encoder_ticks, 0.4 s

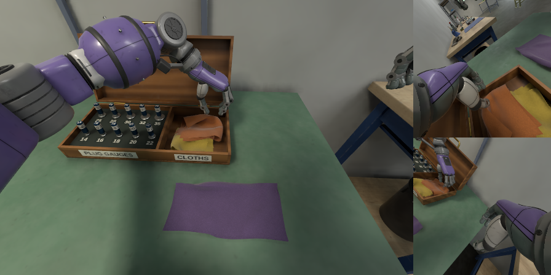R joints -17 96 79 115 -82 79 -164, 449 -326 250, 0 1 -100, 95 31 1, 46, tips 15 16 124, 21 78 125, 4 78 125, -12 77 122. L joints 116 22 -77 65 111 -72 -52, 593 2 92, 0 -3 -100, 1 100 -3, 27, tips 15 -26 124, 21 -67 125, 4 -68 125, -13 -68 122. Torso joints 362. Base. Head 3 46. Camera 186 4 393, 70 3 -72, 5 -100 0
1856,3144,2945,3358,1117,2950,178,46,15,16,124,21,78,125,4,78,125,-12,77,122,3362,2296,1169,2785,3306,1228,1458,27,15,-26,124,21,-67,125,4,-68,125,-13,-68,122,362,0,0,2048,2080,2568

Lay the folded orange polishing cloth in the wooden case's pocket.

1856,3145,2945,3359,1117,2951,179,47,15,15,124,21,78,125,4,77,125,-13,78,123,3349,2313,1192,2796,3325,1236,1445,27,15,-26,124,21,-67,125,4,-69,125,-13,-68,122,362,0,0,2048,2081,2569
